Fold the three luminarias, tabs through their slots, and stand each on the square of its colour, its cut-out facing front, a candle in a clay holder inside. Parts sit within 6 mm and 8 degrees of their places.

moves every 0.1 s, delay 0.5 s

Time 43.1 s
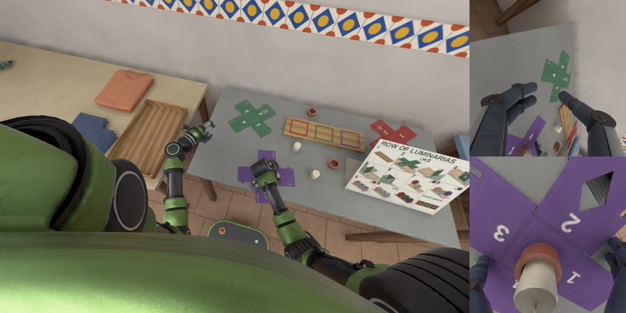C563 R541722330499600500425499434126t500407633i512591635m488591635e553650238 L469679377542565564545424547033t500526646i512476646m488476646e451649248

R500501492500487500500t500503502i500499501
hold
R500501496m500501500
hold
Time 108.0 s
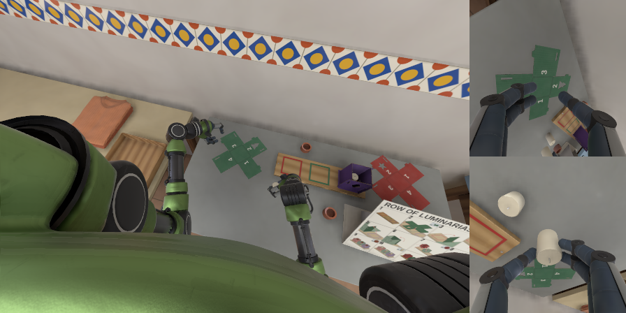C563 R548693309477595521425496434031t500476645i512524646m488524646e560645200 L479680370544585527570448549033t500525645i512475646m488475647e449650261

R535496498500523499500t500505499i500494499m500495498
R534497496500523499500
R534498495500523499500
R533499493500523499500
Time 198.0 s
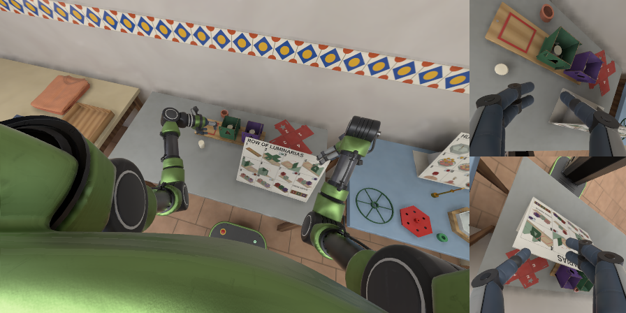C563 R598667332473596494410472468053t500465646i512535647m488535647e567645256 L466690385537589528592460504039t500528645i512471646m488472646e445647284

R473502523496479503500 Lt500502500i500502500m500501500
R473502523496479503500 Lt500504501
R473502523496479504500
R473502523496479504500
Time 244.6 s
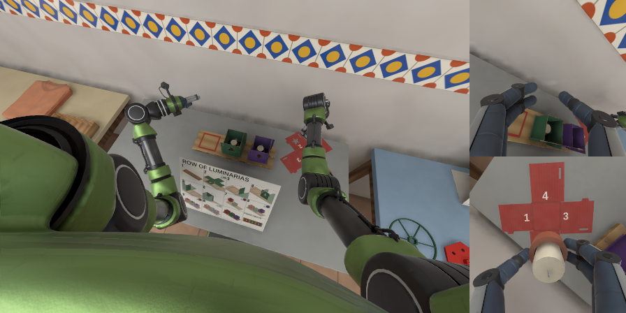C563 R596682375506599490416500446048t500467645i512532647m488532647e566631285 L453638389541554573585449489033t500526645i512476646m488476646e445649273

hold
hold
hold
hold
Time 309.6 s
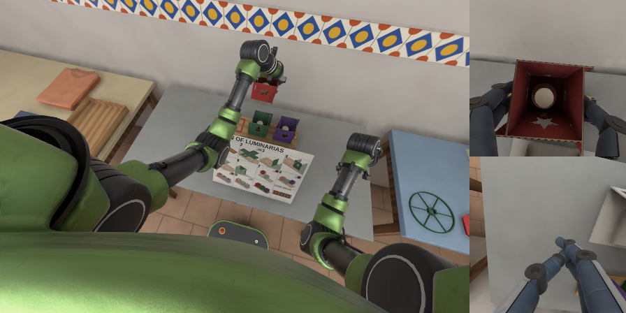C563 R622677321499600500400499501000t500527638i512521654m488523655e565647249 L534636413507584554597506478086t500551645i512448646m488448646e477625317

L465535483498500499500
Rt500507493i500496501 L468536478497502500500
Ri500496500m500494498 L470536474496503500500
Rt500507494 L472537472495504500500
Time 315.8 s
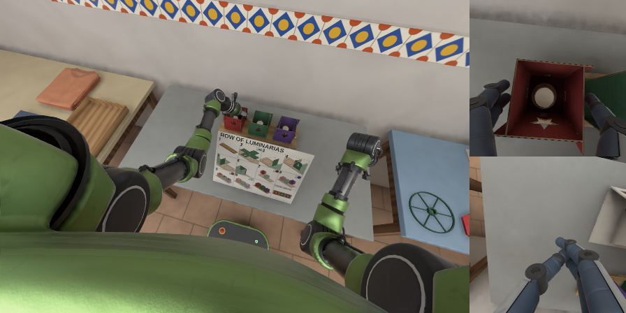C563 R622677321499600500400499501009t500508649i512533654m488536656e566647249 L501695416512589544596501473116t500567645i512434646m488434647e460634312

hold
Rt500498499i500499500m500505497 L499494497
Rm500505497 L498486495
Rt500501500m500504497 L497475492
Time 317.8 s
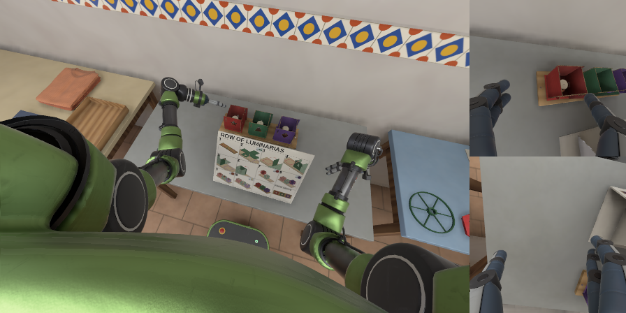C563 R622677321499600500400499501126t500425646i512574647m488572649e566647249 L468670413548576543585471455116t500567645i512434646m488434647e440634311

R500497499 L500496499
R500491499e501491501 L500490499e500490501
R500482499e501482501 L500482499e500481501
R500474499e501474501 L500473499e500474501
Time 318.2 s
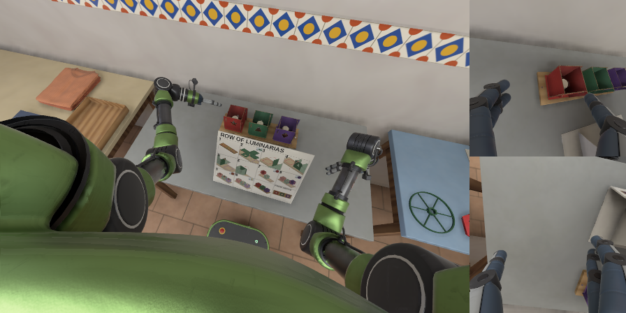C563 R622677321499600500400499501126t500425646i512574647m488572649e566647249 L466669413551575542583469453116t500567645i512434646m488434647e439633313

R500468498e501472503 L500467498e500472501
R500467498e501472503 L500466498e500472501
R500469499e501472502 L500470499e500472501
R500472499e501473502 L500472499e500472502
R500474499e501473501 L500474499e500473502
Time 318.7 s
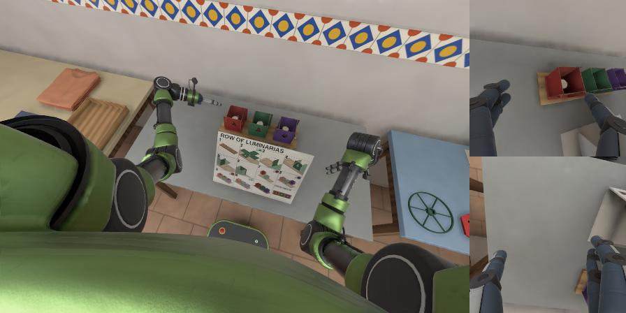C563 R622676321499600500400499501126t500425646i512574647m488572649e566646249 L466668413551575542583469453116t500567645i512434646m488434647e439632313

R500474499e501473501 L500473499e500473501
R500474499e501473501 L500473499e500473501
R500475499e500473501 L501474499e500473501
R500479499e500474500 L501478499e500473501
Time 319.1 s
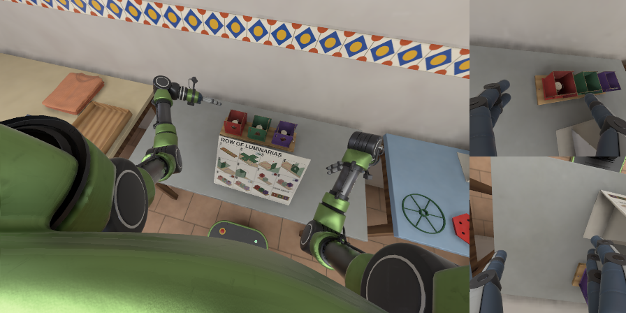C563 R622675321499600500400499501126t500425646i512574647m488572649e566646249 L465667413551575542583469453116t500567645i512434646m488434647e439632313

R500487499e500481500 L501486498e500480501
hold
hold
hold
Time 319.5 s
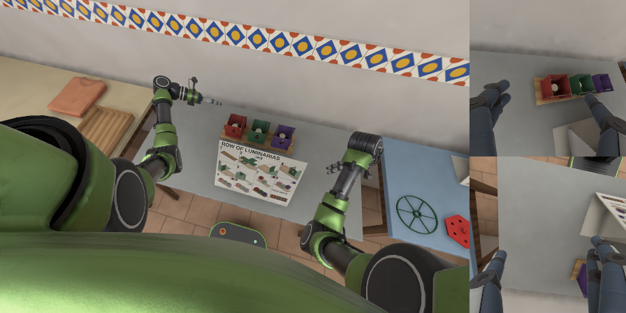C563 R622675321499600500400499501126t500425646i512574647m488572649e566646249 L465667413551575542583469453116t500567645i512434646m488434647e439632313

hold
B500495500
B500485500
B500471500
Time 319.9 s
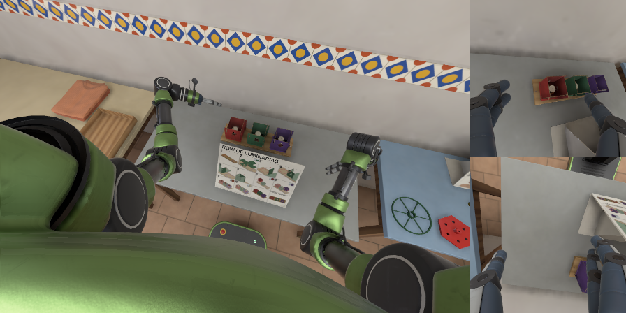C563 R622677321499600500400499501126t500425646i512574647m488572649e566648249 L466669413551575542583469453116t500567645i512434646m488434647e439633313

B500458500
L507497497 B500448501
B500442501
B500440500
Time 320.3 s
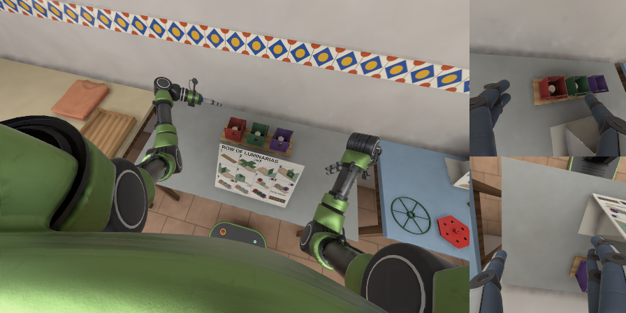C563 R623677321500600500400500501126t500425646i512574647m488572649e566647248 L466669413552575542583469453116t500567645i512434646m488434647e439633312

B500442500
B500448500
B500457501
B500468500
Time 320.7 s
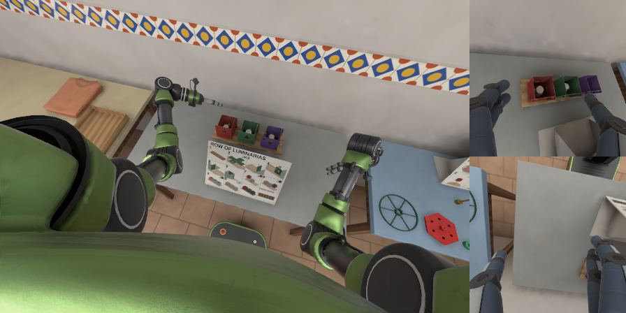C563 R623677321499600500400499502126t500425646i512574647m488572649e566647249 L467669413551575542583470453116t500567645i512434646m488434647e439633312

B500482500
hold
hold
hold
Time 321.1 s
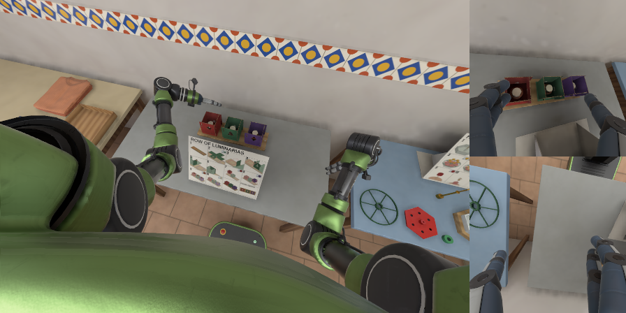C563 R621677321499600500400499501126t500425646i512574647m488572649e564647249 L465668413551575542583470453116t500567645i512434646m488434647e437633313

hold
hold
hold
hold
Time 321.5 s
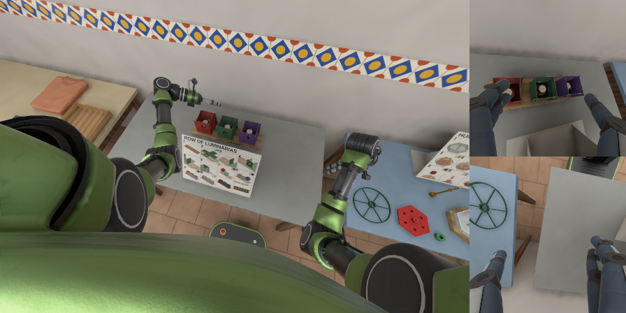C563 R621677321499600500400499501126t500425646i512574647m488572649e565648249 L465669413551575542583470453116t500567645i512434646m488434647e437633313

hold
hold
hold
R491499501500498501500t500507500i500492500m500494498
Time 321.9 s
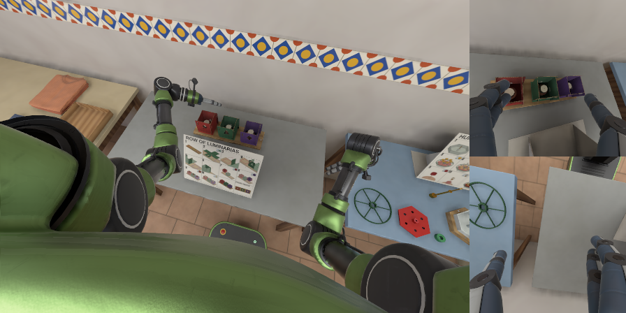C563 R622677321500600500400500501126t500425646i512574647m488572649e567647248 L466669413551575542583469453116t500567645i512434646m488434647e439633312

R483499504499496502500t500512499i500488500m500490497
R470498508498492503500t500511499i500488499m500490497
R459497511497489504500t500510499i500489499m500496497
R448496515497486505500t500512500i500489500m500491499
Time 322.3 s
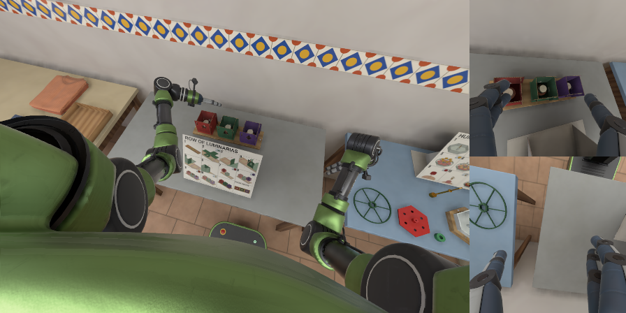C563 R622677321499600500400499501126t500425646i512574647m488572649e566647249 L466669413551575542583469453116t500567645i512434646m488434647e439633313

R439496517496484505500t500512500i500487500m500489500
R435496519496483506500t500512500i500487500m500488500
R433496520496483506500t500512500i500488500m500489500
R433496520496483507500t500512500i500487500m500489500
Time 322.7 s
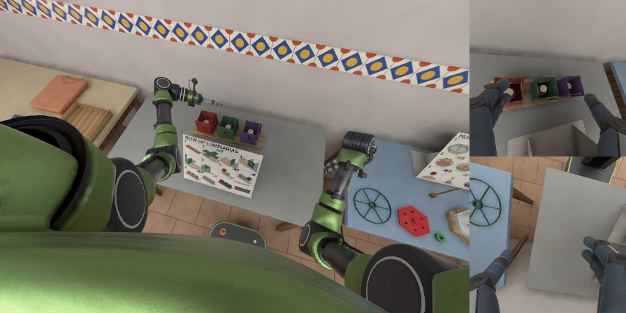C563 R615676323497600498400497496107t500437645i512561647m488561647e565648249 L465669413551575542583469453116t500567645i512434646m488434647e439633313

R433496521496483507500t500512500i500488500m500488500
R433497521496483507500t500506500i500495500m500488500
R433497521496483507500t500505500i500495500m500495500
R433497521496483507500t500504500m500495500
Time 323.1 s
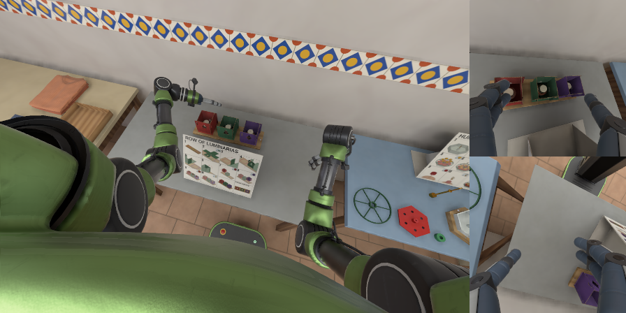C563 R592675330492599492404490475077t500452645i512545646m488549647e561647251 L466669413551575542583469453116t500567645i512434646m488434647e439633313

R433497521496482507500m500499500
R433497521496482507500t500507499i500495499m500494499
R434496521496482507500t500502500i500498500m500498500
R434496521496483507500t500499500i500500501
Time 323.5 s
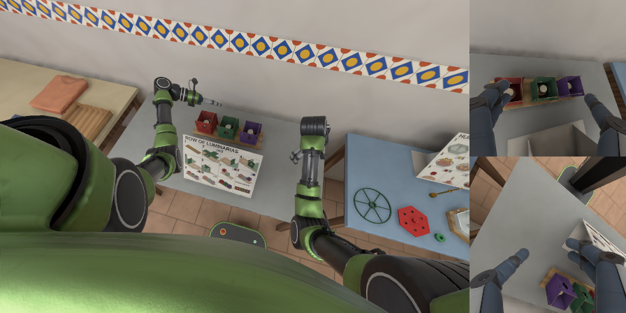C563 R569674338487598485411482457056t500462645i512536646m488536647e557646257 L466669413551575542583469453116t500567645i512434646m488434647e439633313

R434496521496483507500
R434497522496483507500t500498500i500501500
R434497523496483507500
R434498525496483507500
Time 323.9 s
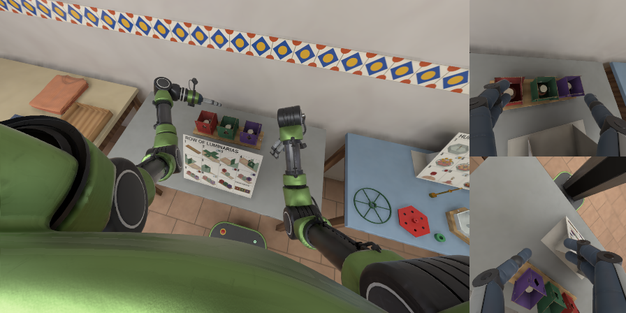C563 R549674344485596477422474443048t500468645i512532646m488533646e553644264 L466669413551575542583469453116t500567645i512434646m488434647e439633312

R435499526496483506500
R436498525497483506500
R437497522497484506500
R441496517497485506500
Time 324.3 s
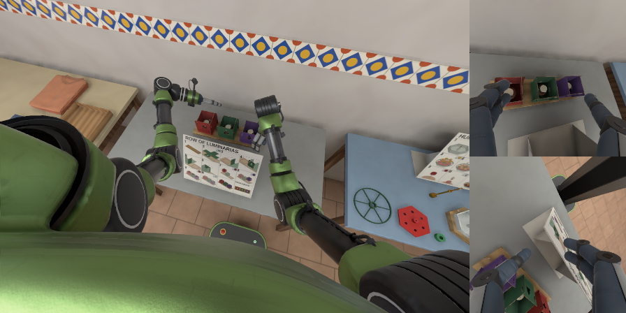C563 R526673352483593469438465430050t500466645i512533647m488533647e545638274 L466669413551575542583469453116t500567645i512434646m488434647e439633312

R448495512497487506500
R459495507498490505500
R471496504499493504500
R484497501
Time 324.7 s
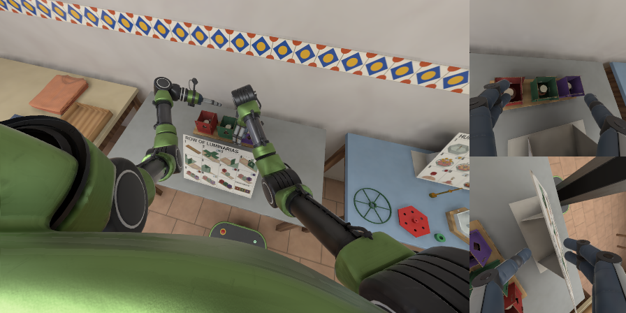C563 R504672361484590460456457421050t500466645i512533646m488533647e536628286 L466669413551575542583469453116t500567645i512434646m488434647e439633312

R494498500
hold
hold
hold
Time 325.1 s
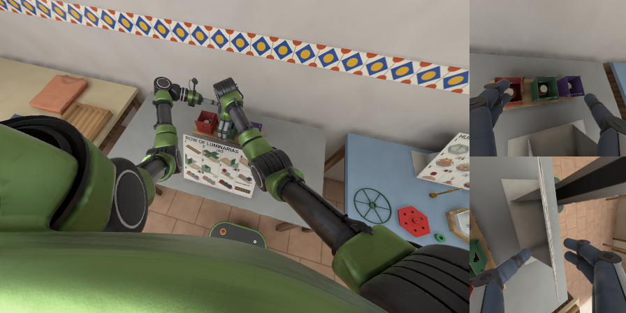C563 R487671365485588454470452418050t500466645i512533646m488533647e526615296 L466669413551575542583469453116t500567645i512434646m488434647e439633312

hold
hold
hold
R503499497
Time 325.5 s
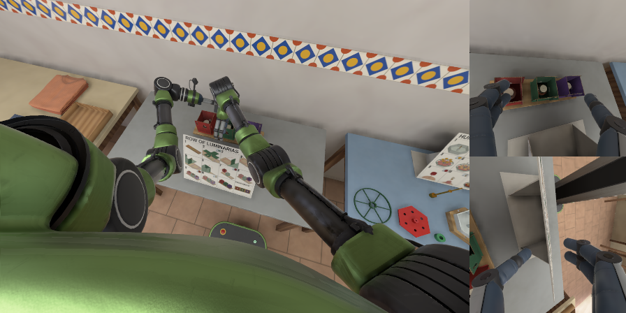C563 R484671366485587454473451417050t500466645i512533646m488533647e524612298 L466669413551575542583469453116t500567645i512434646m488434647e439633312

hold
R503499497
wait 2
R501500497
R502506494
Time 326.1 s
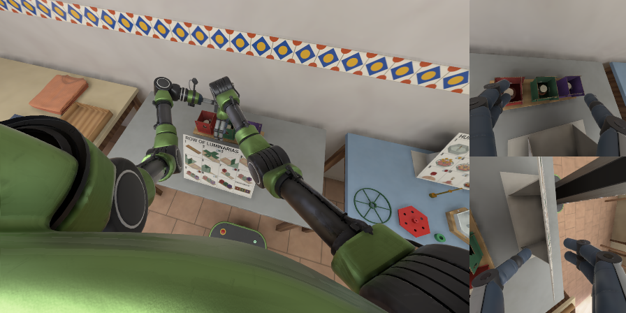C563 R484671365485587454473451417050t500466645i512533646m488533647e524612297 L466669413551575542583469453116t500567645i512434646m488434647e439633312

R502513490
R502520486500499500500
R501523484
R500524484
R498524485
